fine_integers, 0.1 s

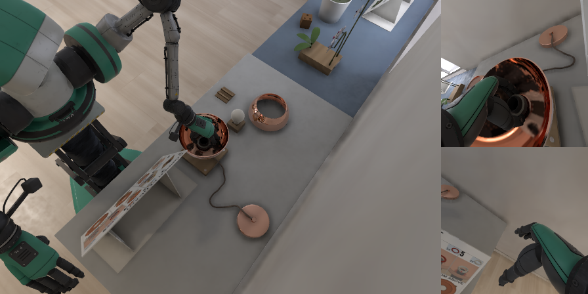R 500 -264 375, 1 1 -100, 100 0 1, 96, tips 15 -12 123, 21 106 124, 4 106 125, -13 107 122, -28 104 102. L 460 290 106, 0 0 -100, -86 -51 0, 47, tips 15 -15 125, 24 -77 125, 6 -78 126, -10 -40 66, -21 -39 59. Base. Camera 790 -114 1100, -24 39 -89, 78 63 6
49965,-26430,37487,-22209,-22219,-127,9600,1498,-1203,12307,2111,10564,12424,396,10632,12533,-1254,10667,12163,-2815,10436,10223,45999,29009,10639,-27273,15555,-63,4741,1476,-1499,12452,2368,-7672,12546,636,-7807,12592,-975,-3986,6584,-2115,-3906,5949,0,0,0

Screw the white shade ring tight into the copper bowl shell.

50024,-26363,37533,-22206,-22223,-119,9600,1492,-1200,12307,2112,10562,12425,393,10631,12533,-1256,10666,12164,-2816,10434,10224,45996,29084,10645,-28302,13656,89,3214,1549,-2293,12353,2358,-7554,12537,636,-7502,12439,-977,-3982,6480,-2104,-3907,5854,1,9,2
